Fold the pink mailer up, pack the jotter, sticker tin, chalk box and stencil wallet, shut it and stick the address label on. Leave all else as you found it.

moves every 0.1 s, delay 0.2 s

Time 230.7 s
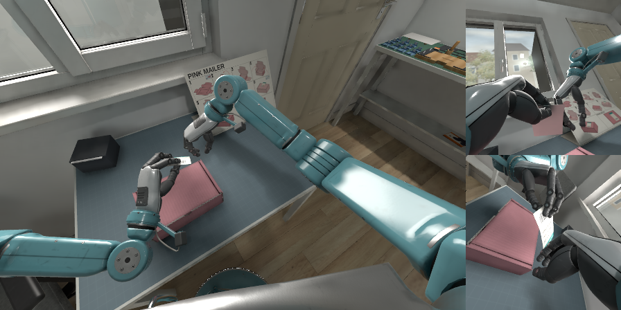C553 R478607336500600500403500475014t515532625i521561626m504561625e553576301 L470593315530542586530581450000t515458623i521448625m505442624e393575260

hold
R500500500
hold
hold
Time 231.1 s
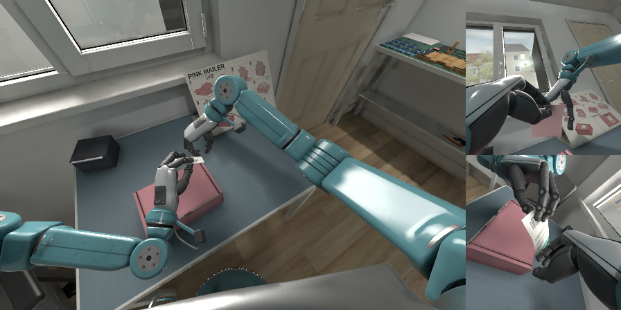C553 R478607336500600500403500475014t515532625i521561626m504561625e553576301 L473593315529542586530581450000t515458623i521448625m505443624e396576263

L499500500500500499500
R501499501
hold
hold
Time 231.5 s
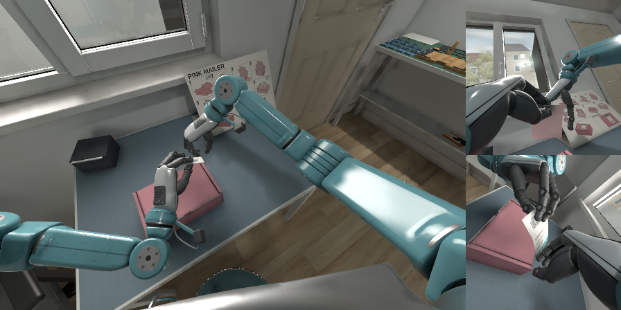C553 R478607336500600500403500475014t515532625i521561626m504561625e553576301 L473593315530542586531581450000t515458623i521448625m505443624e396576262

hold
B500498505
Lt502491497 B499492518
B497484535
B496477550
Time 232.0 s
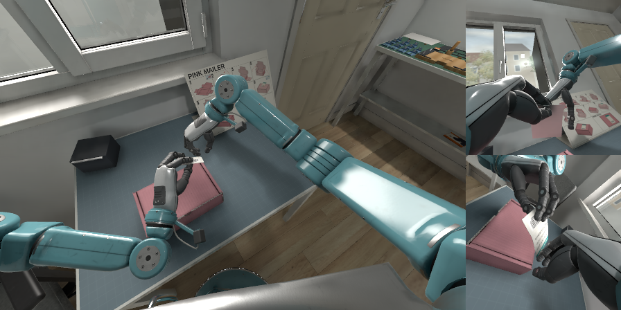C553 R478607336500600500403500475014t515532625i521561626m504561625e553576302 L473593315530542586531581450000t515458623i521448625m505443624e396576261

B495473559
B495472561
B496475555
B497481543
